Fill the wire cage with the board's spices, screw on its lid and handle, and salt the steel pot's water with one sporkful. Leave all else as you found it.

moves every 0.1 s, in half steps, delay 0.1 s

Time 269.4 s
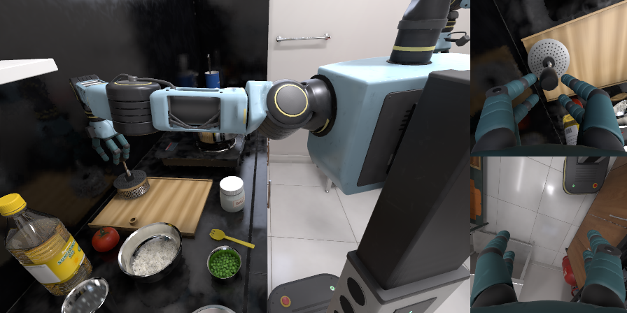C533 R660550449500600500402500478112t519434631i519566631m481566631r481434631e691501379 L394591402500600500592500461036t518526631i519474631m481475631r481524631e450533349

L523498498500372500500
L522498503500368500500
L520498507500368500500
L518498511502368499500
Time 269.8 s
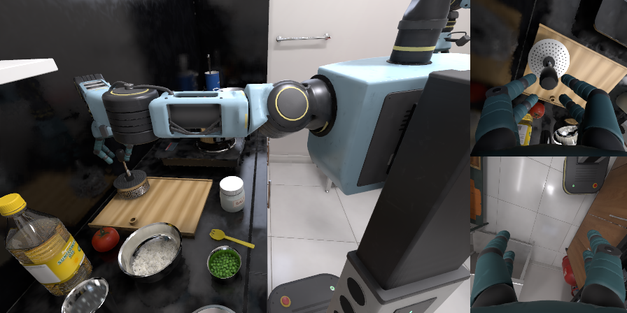C533 R660550449500600500402500478112t519434631i519566631m481566631r481434631e691501379 L398590402500600500593500536036t518526631i519474631m481475631r481525631e450536346

L515498514500366500500
L512498516500366500500
L509498518501366502500e498490514
L504498519501368502500e499494516
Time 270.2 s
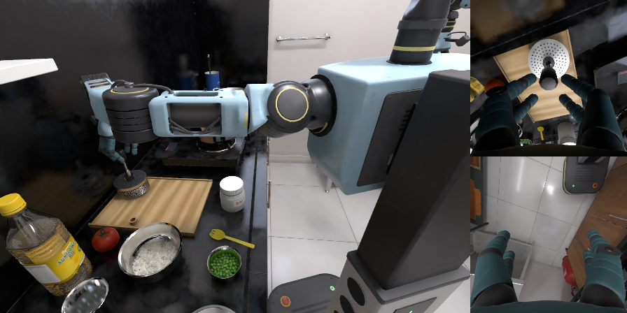C533 R660550449500600500402500478112t519434631i519566631m481566631r481434631e691501379 L401590405500600500535500594036t518526631i519474631m481475631r481525631e450535347

L499500518500368500500
L496498518500366500500
L490498517500366500500
L488498514501370502500
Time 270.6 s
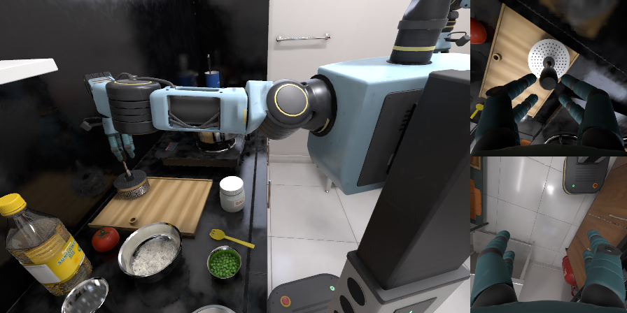C533 R660550449500600500402500478112t519434631i519566631m481566631r481434631e691501379 L400590409500600500453500588036t518526631i519474631m481475631r481525631e450532351

L487498510501386502500
L489498506501408502500
L493498500500444500500
hold
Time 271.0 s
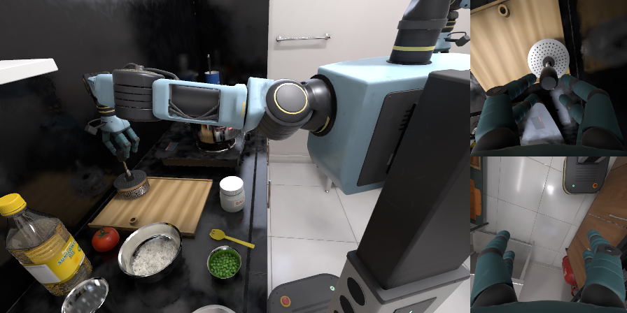C533 R660550449500600500402500478112t519434631i519566631m481566631r481434631e691501379 L398590411500600500406500533036t518526631i519474631m481475631r481525631e451529355

L500498497500494500500
hold
hold
L502498499
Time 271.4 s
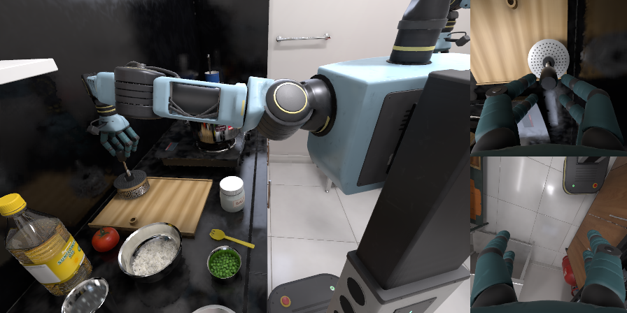C533 R660550449500600500402500478112t519434631i519566631m481566631r481434631e691501379 L397590411500600500403500523036t518526631i519474631m481475631r481525631e451529356

L500498500t501493500i500506500m500505500r500494500
Lt501496499i500504499m500503499r500496499
Lt500488497i500518495m500517496r500483495
Lt500495500i500505500m500504500r500495500
Lt500499501i500498501m500502501
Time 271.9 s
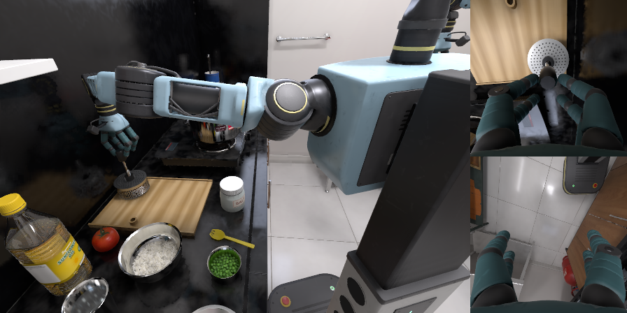C533 R660550449500600500402500478112t519434631i519566631m481566631r481434631e691501379 L397590411500600500403500523024t519520630i519479630m481480630r481519630e451529357

Lt500502500m500500502r500500502
Lt500502500m500502501
Lt500492497i500513496m500509497r500491497
Lt500481493i500528488m500523489r500477489
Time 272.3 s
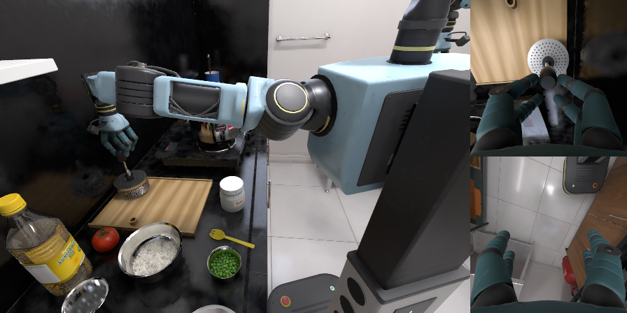C533 R660550449500600500402500478112t519434631i519566631m481566631r481434631e691501379 L397590411500600500403500523027t519520631i519478631m481484631r481515631e451529357

Lt500473487i500539478m500533479r500467478
L503500498500504500500t500474487i500539477
L508504497500528500500t500474487r500475483
L511510494500558500500
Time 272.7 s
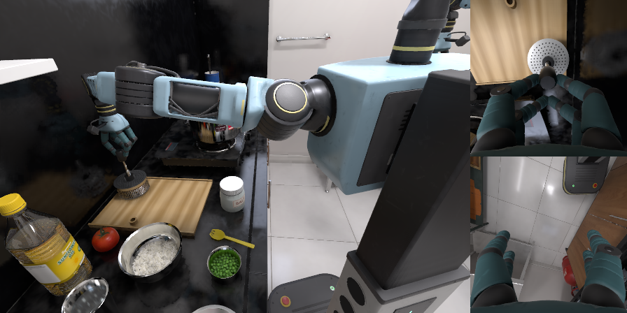C533 R660550449500600500402500478112t519434631i519566631m481566631r481434631e691501379 L397590411500600500403500523020t519517630i519481631m481495627r481504626e451529357

L514512489500592500500
L516512485500616500500e494522469
L514512482502628499500e495528464
L512512479502632499500
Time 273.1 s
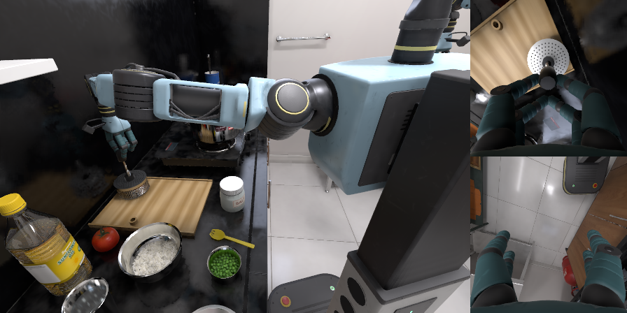C533 R661550449500600500402500478112t519434631i519566631m481566631r481434631e691501379 L399591410499600500426500567019t519517630i519481630m481495627r481504626e450530354

L505512476502634499500
L502512476499630498500
L498512481499604498500
L496512485499574498500
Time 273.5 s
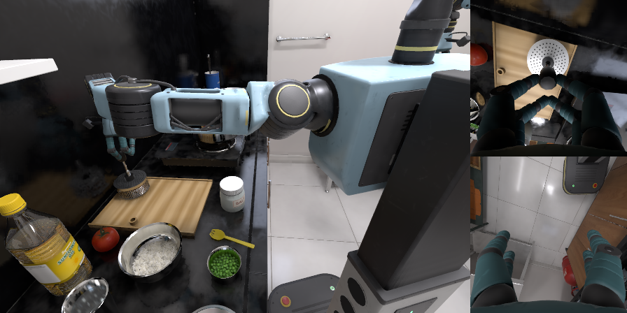C533 R661550449500600500402500478112t519434631i519566631m481566631r481434631e691501379 L401591407499600500500500600019t519516630i519481630m481495627r481504626e450534348

L494512489500552497500
L496512491500546497500
L496512491499544498500
L494512492499550498500
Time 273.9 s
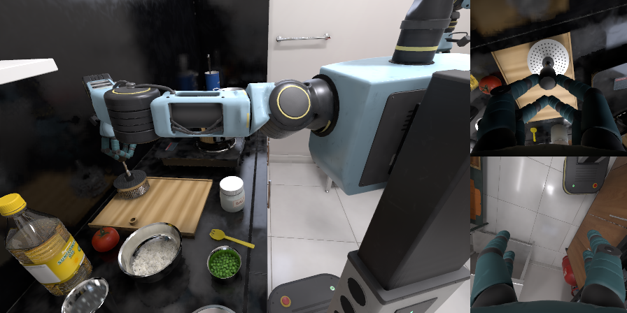C533 R661551449500600500402500478112t519434631i519566631m481566631r481434631e691501379 L401591405499600501539500592019t519516630i519481630m481495627r481504626e450536346

L489512488499576498500
L485512486499606498500
L482512486499626498500
L479512488499634498500
